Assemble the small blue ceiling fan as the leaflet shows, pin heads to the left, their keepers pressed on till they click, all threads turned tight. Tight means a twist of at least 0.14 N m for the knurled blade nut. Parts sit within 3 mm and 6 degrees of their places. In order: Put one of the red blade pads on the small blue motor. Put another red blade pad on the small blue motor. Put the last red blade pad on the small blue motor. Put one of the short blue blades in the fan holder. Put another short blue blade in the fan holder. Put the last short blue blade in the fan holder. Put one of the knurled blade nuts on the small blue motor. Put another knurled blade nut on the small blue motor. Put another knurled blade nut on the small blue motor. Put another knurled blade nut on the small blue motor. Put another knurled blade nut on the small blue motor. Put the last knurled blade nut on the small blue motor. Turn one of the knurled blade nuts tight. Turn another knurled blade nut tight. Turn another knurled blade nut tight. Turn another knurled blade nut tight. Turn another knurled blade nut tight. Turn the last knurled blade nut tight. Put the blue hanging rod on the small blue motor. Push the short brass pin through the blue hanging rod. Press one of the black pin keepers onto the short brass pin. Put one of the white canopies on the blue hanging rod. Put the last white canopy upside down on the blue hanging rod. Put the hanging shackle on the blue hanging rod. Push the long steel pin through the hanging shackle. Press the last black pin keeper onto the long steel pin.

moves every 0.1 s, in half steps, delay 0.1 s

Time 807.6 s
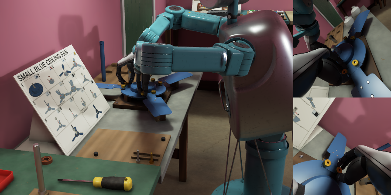C520 R475631652500600501405500532016t508531622i524560624m507563625e532571709 L494632620500600499537499407014t522467623i524437625m505440624e505573526

R500502500499406498500 L500500500500406500500m500501500
R502498499498400499500e536510559 L500498500500400500500m500502500
R502498501498404501500t500500501e530502543 L499498502501404502500
R499498502498414501500 L500500500499414502500m500503499
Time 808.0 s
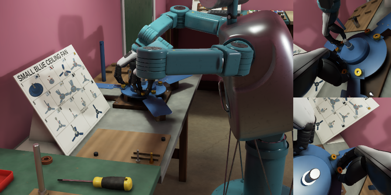C520 R475631652500600500407501464016t508531622i524560624m507563625e539573721 L494631620500600500588500452014t522468623i524437625m505440624e500576536

R498498499499444502500 L500500500500444500500
hold
R501500498498496499500
Lt500500501
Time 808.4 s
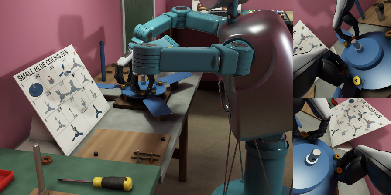C520 R475631652500600500419500442016t508531623i524559624m507563625e540574722 L494631620500600501597500475014t522468623i524437625m505440624e498576543

Lm501503499
Rt507501501i500501501m500498500 Lt493502502i500501501m502499501
Rt507504501i500503501m500496500 Lt493498501i500504500m501498501
Rt506499501m500496500 Lt495496500i500505500m501498501
